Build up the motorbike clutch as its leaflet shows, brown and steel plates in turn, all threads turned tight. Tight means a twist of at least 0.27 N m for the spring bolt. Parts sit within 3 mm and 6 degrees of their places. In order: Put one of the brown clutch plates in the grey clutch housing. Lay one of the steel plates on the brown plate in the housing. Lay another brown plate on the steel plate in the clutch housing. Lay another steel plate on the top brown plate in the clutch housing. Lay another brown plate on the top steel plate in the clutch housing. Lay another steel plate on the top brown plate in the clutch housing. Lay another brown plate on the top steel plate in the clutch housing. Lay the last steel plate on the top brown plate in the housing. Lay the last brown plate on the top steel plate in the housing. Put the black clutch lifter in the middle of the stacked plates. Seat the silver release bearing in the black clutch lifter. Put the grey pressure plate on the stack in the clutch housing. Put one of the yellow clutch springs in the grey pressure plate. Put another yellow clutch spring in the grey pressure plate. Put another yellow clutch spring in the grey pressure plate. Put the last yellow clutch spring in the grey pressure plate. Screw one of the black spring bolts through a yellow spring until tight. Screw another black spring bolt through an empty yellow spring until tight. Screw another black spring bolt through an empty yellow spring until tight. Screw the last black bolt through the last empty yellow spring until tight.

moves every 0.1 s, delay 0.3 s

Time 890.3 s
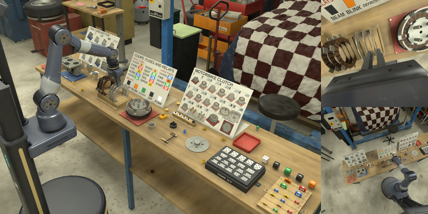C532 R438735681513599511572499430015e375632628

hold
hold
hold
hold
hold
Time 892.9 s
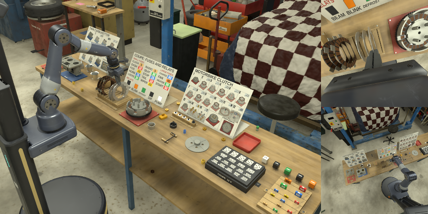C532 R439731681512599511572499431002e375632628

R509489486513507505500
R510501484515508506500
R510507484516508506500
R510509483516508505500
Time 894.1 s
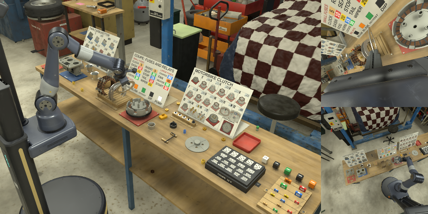C532 R449724664503578563545555429002e378630613

R511509483516507506500
R511509482516508506500
R510508482515508506500
R510508482515508506500
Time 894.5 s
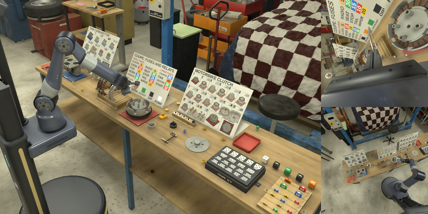C532 R453728658505563577532572439002e387634608

R511508482516508505500
R512508482516507505500
R512508482516507506500
R511510482516508506500
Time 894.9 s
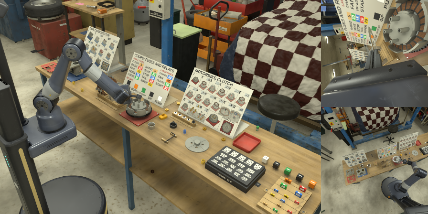C532 R459732649511541590516589457002e398641602

R511514482516508506500
R511518482515507505500
R507524487510505503500
R503525494505503502500
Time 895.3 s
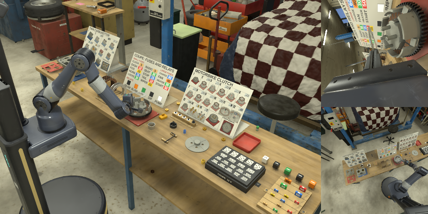C532 R464737641519520596504598479002e410650594

R501516498
hold
hold
hold
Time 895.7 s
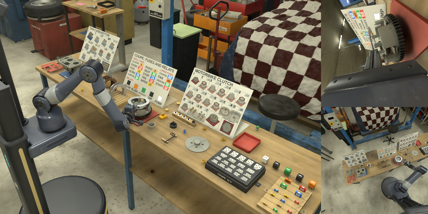C532 R467747636525508597498600492002e420663588

hold
R499499500501500500500
hold
hold
hold
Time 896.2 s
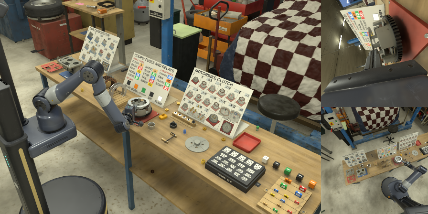C532 R467747636525508597498600492002e420664588

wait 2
R499500500
R499503501
R499504501
R499504500
R499504500
R500505500
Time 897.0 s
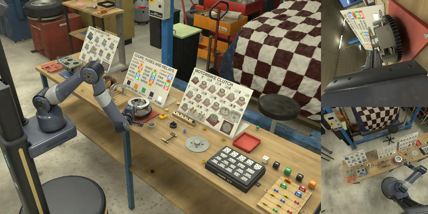C532 R467748636525508597498600493002e421665588

R500505500
R499504500
R499504500
R499504500
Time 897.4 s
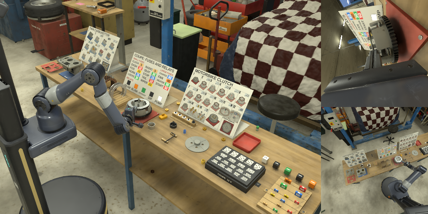C532 R467750636525508597498600493002e422667588

R499504500
R499504500
R500505500
R500505500
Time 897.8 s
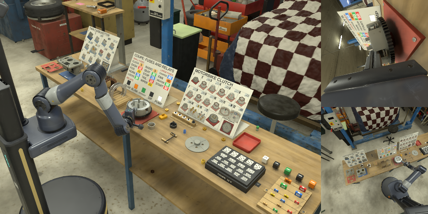C532 R467753636525508597498600493002e423669587

R499503500
R499501500
hold
hold
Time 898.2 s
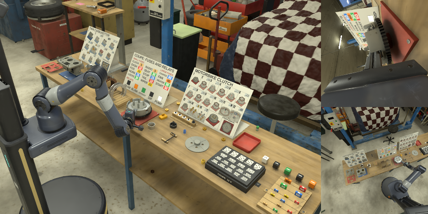C532 R467755636525508597498600493002e424671587

R500500500499500500510
R500500500499500500507
hold
hold
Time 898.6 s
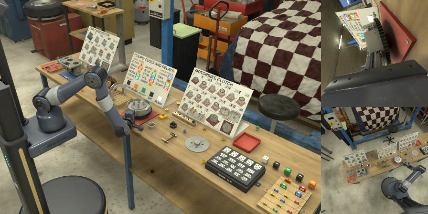C532 R467755636525508597498600493002e425671587

R498501496
R496501487
R494495482499500500504
R494482485
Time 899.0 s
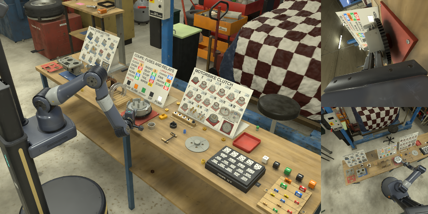C532 R467755636525508597498600493006e424671587

R491474497496500497503
R485478514490500493500
R480486525487500491500
R478491528486500490500
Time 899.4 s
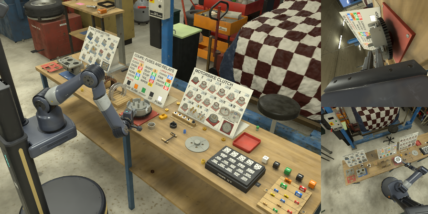C532 R465750631525509596499600491012e421667584

R478493527485500490500
R478494526485499490500
R477494526485497491503
R477494527484496491500
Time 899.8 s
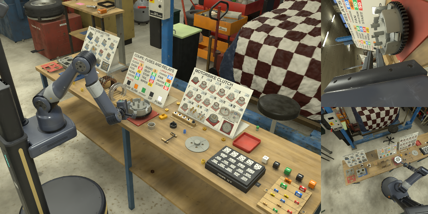C532 R457744641527524593513595472012e412653591

R477494527484495492500
R477494525485495493500
R477494525485494493500
R478494525485494493500
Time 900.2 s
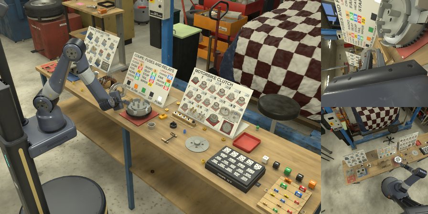C532 R447742653528541587528583451015e399641602

R477494525485494493500
R477494524485494493500
R477494525485493493500
R477494525485493493500
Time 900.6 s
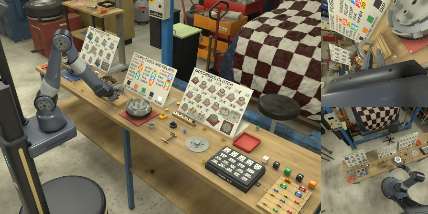C532 R437739664527557577541566437015e383632611

R478494524485494493500
R478494524485494493500
R480494522486494494500
R482494519488495495500
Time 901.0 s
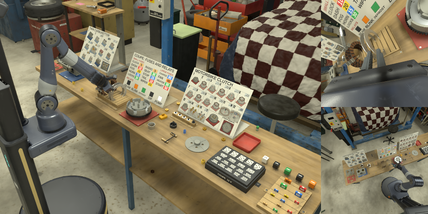C532 R427737675527571565554544429015e367628614

R484495517489495495500
R485495517489495495500
R484495517489496495500
R484495517489496495500
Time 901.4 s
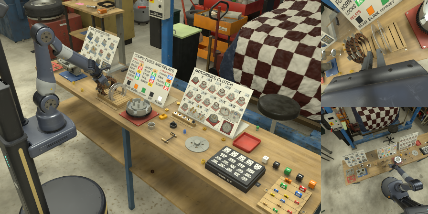C532 R418734685529580552564524427015e358626615

R489499517490496495500
R493505516491497496500
R496505510494498498500
hold
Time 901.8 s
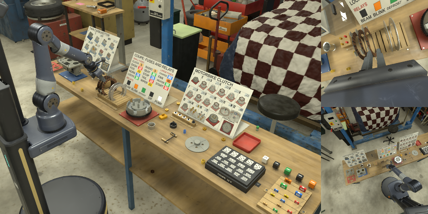C532 R412732693533585540570506429015e355626616

hold
hold
hold
hold
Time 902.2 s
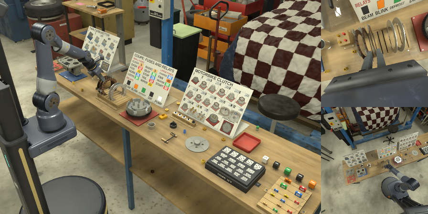C532 R410734697535587534572499430015e357627621

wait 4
R502504503
R505509506
R506512506
R505511504
hold
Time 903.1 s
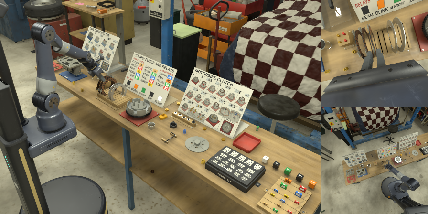C532 R411734697535587535572499430015e357627622

R501501500
hold
R500500499500500500485
hold
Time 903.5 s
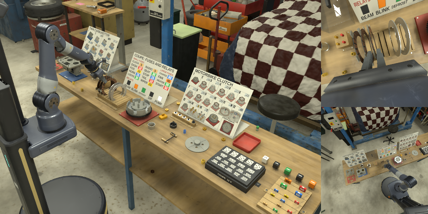C532 R413739699535587535572499430015e360628627

hold
hold
hold
hold
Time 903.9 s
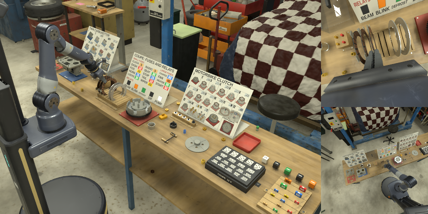C532 R413739699535587535572499430003e360628627

R500485499
R500468500
R500455500
R499449500
R499446500
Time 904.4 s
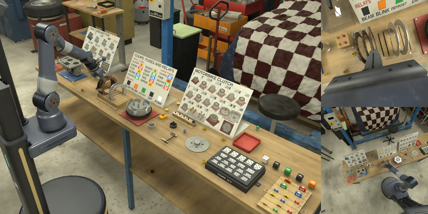C532 R413734699535587535572499430003e359628625

R500446500
R502447499501500500500
R504451495503501501500
R511469487508503505500
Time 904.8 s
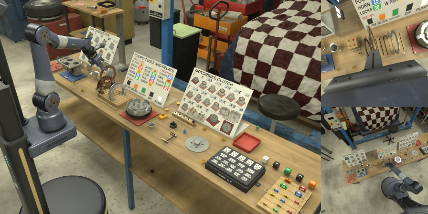C532 R412712700535587535572499430003e353625614

R518489479513504508500
R521505475515505509500
R521512474515506509500
R522514474515506508500
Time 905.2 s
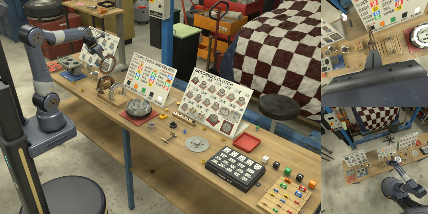C532 R416695696531586541570509429003e348625606

R522513475515505508500
R522514474515505509500
R522514474515506509500
R522513475515506509500
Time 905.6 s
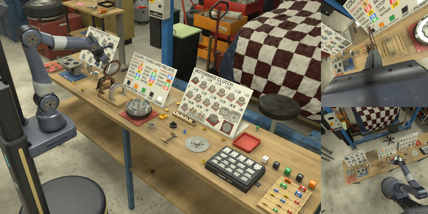C532 R425700684524578558561535429003e346625604

R522513475515505509500
R522513474515505509500
R522513474515506509500
R522512474515506509500
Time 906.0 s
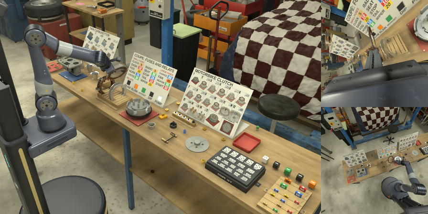C532 R435706673519566573548559435003e352625607

R523513473515506509500
R523513473515505509500
R522512474515505509500
R522512473515505509500
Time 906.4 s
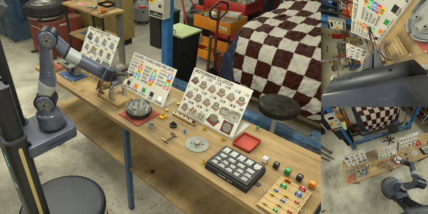C532 R444712661517549585533579448003e368627607

R523513472515506509500
R523513473515506509500
R523513473515505509500
R522518473515505509500
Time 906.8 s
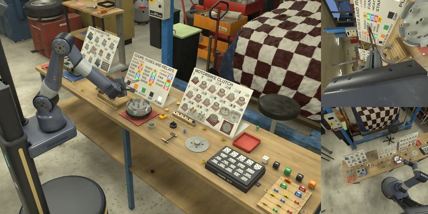C532 R454718649519531593517592466003e386634602

R520526475513505508500
R512538485508503505500
R505547494504502502500
R501544499
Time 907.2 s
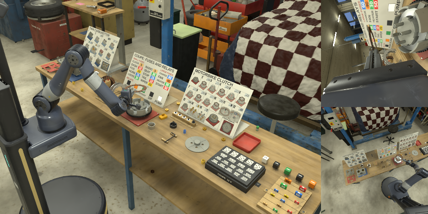C532 R463724639522515596503599484003e404645593

R500534500
R499518501
hold
hold
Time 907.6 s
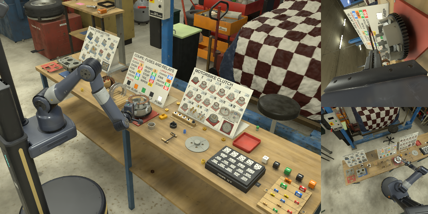C532 R467744635525508596498600493003e418661588

R499499500
hold
hold
hold
hold
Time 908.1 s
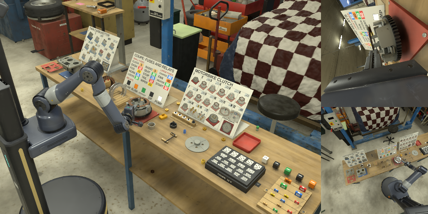C532 R467747635525508596498600492003e420664587

R499499501
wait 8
R499500500
R499502500500499500500
R499504499
R500505499
R500504500
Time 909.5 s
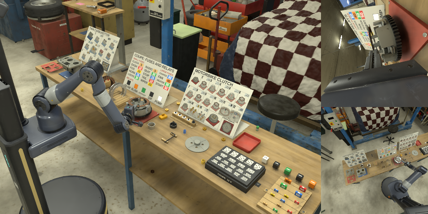C532 R467747635525508596498600492003e420664587

R499504500
R499504500
R499504500
R499504500
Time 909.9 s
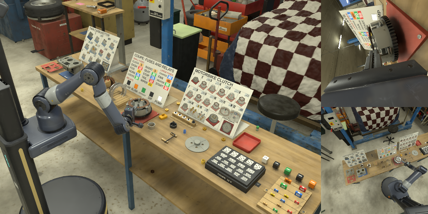C532 R467749635524508597498600492003e421666587

R500504500
R500504500
R499504501
R499505500
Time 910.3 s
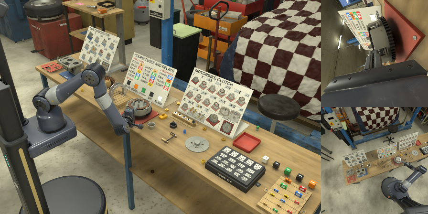C532 R467751635524508597498600492003e422668586

R499505500
R499503500
R500501500
hold
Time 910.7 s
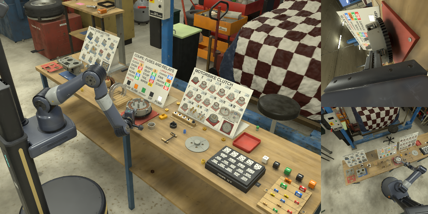C532 R467754635524508597498600492003e423669586

hold
R499500500500500500510
R499500500500500500506
hold
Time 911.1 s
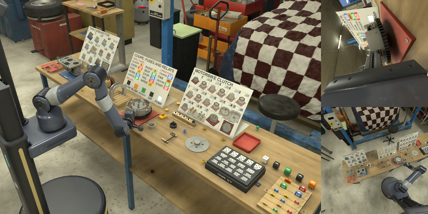C532 R467755635524508597498600492003e424670586

hold
R498501496
R496500487
R494493483499500500504
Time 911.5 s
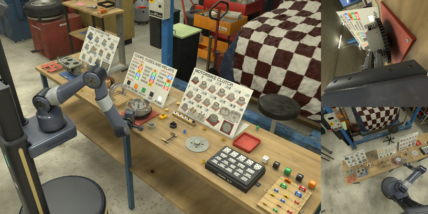C532 R467754635524508597499600492006e424670586

R494478490497500499500
R493472503493499497503
R490480515488499495500
R489489522484498493500
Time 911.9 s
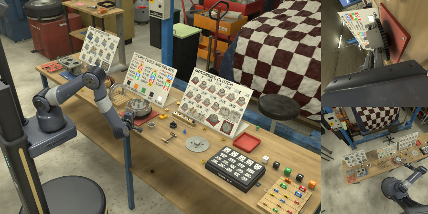C532 R466754631524508597498600492007e422669583

R488494524483498492500
R487495523483497492500
R487495523483496493500
R487495522483494494503
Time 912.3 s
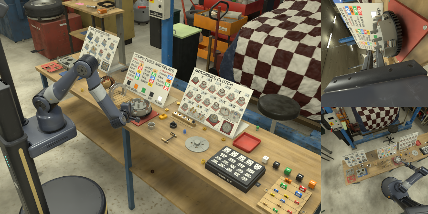C532 R462745634524519595504598479012e413655589

R487495522483493494500
R487495522484493495500
R487495522484492496500
R486495522483492496500
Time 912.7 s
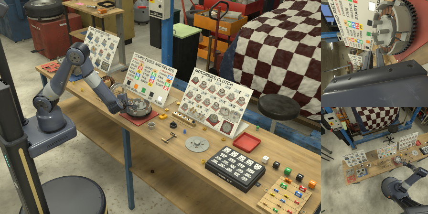C532 R457743646522543587519586453015e402643599

R486495521484492496500
R486494521484491496500
R487494521484491496500
R487494521484491496500
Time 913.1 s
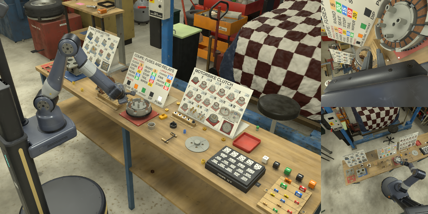C532 R451741655516563576531570436015e391636608

R488494520484491496500
R488494520484491496500
R488495520484491496500
R487494519484491497500
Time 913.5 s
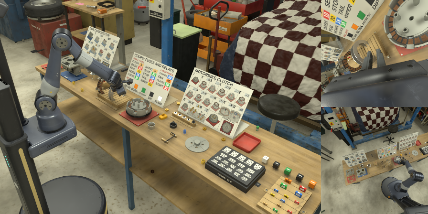C532 R446739663512577563543553427015e381632614

R488494519484492497500
R488494519484492496500
R488494519484491496500
R489496517485491497500
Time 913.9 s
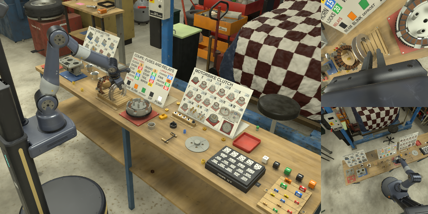C532 R440736674509591540558528423015e375630620

R492502516487493497500
R495505512491495498500
hold
hold
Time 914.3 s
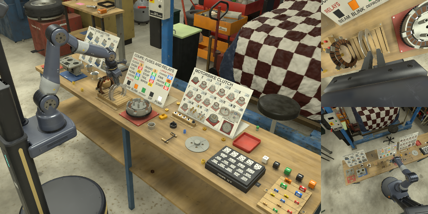C532 R435733682511598519569506428015e372631626

hold
hold
hold
hold
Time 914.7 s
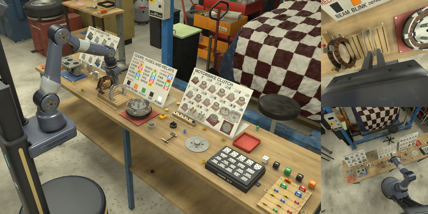C532 R434735685513599511572499430015e373632630

R500501499
hold
hold
hold
hold
